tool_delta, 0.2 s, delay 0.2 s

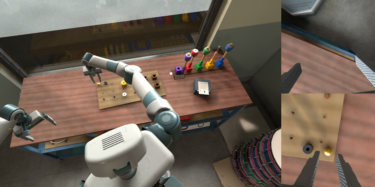R -363 1102 743, 0 100 0, -97 0 -22, 40. L -571 924 276, 0 100 0, -74 0 -67, 128. Base. Camera 1176, -1 87 49, 100 1 0

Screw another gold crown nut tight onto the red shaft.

R499501534 L500500500500500500500
